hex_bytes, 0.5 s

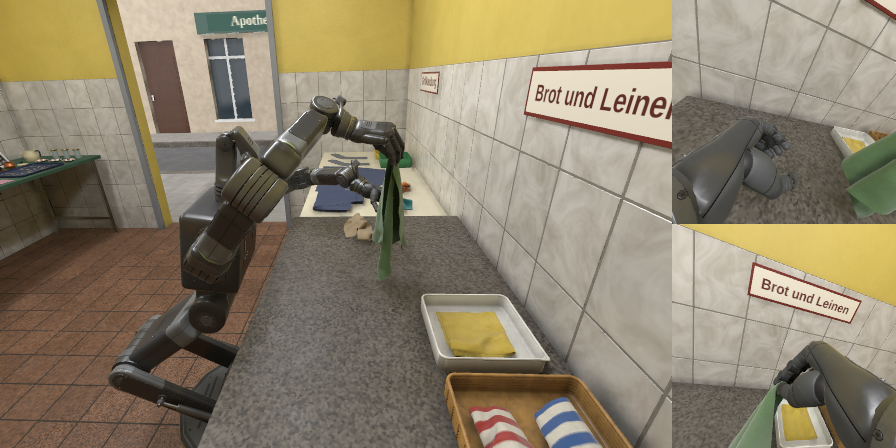R 151 199 870, 52 82 24, 83 -41 -38, 0, tips 15 42 124, 21 50 125, 6 50 126, -13 47 121, -28 49 109. L 171 448 1094, 17 55 -82, -98 5 -17, 34, tips 15 -22 124, 21 -72 126, 4 -71 126, -12 -72 121, -28 -74 109. Base. Camera 604, -1 41 91, 100 3 0

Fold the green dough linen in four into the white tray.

8028237E68297F1BE7FF680080080080080080080080080080080080080080080085485E7F38AD834777A47800800800800800800800800800800800800800800800800800800
